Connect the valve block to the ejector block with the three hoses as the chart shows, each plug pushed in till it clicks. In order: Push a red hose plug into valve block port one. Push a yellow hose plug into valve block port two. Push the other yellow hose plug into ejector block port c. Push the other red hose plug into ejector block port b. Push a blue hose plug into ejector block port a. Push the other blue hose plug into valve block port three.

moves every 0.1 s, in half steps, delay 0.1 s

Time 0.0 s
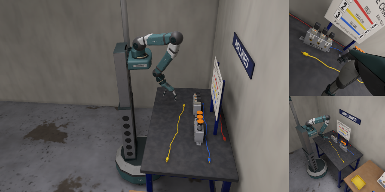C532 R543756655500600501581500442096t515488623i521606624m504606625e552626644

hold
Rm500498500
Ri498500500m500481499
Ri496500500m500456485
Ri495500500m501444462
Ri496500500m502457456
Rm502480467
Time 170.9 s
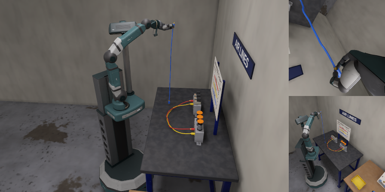C532 R554616687599491491512544589003t519534605i519558607m506545563e432651632

hold
hold
hold
hold
hold
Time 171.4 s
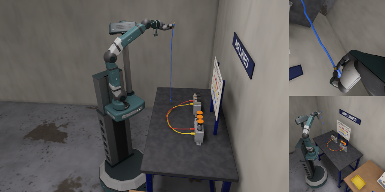C532 R554616687599491491512544589003t519534605i519558607m506545563e432651632

hold
hold
hold
hold
hold
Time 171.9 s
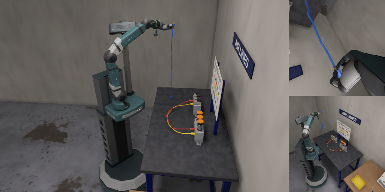C532 R554616687599491491512544589003t519534605i519558607m506545563e432651632

hold
hold
hold
hold
hold
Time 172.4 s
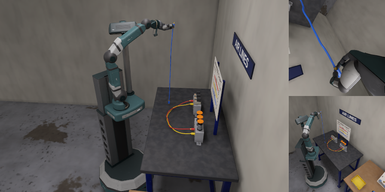C532 R554616687599491491512544589003t519534605i519558607m506545563e432651632

hold
hold
hold
Rt500514494i504481485
hold
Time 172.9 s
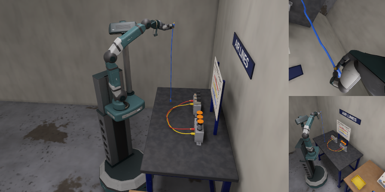C532 R554616687599491491512544589003t519534605i519558607m506545563e432651632

hold
hold
hold
hold
hold
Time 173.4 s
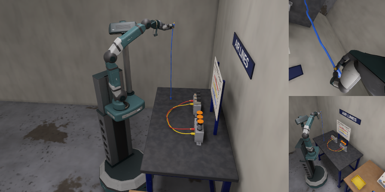C532 R554616687599491491512544589003t518534606i519558607m506545563e432651632

hold
hold
hold
hold
hold
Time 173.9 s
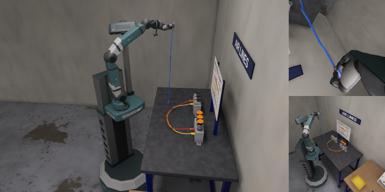C532 R554616687599491491512544589003t518534606i519558607m506545563e432651632

hold
hold
hold
hold
hold
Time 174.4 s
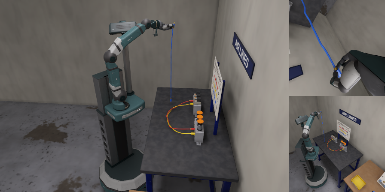C532 R554616687599491491512544589003t518534606i519558607m506545563e432651632

hold
hold
hold
hold
hold
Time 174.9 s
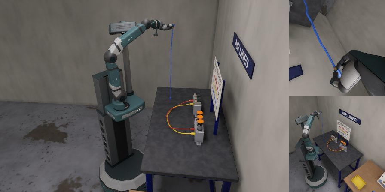C532 R554616687599491491512544589003t518534606i519558607m506545563e432651632

hold
hold
hold
hold
hold
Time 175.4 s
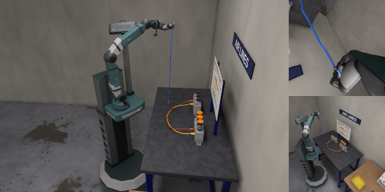C532 R554616687599491491512544589003t518534606i519558607m506545563e432651632

hold
hold
hold
hold
hold
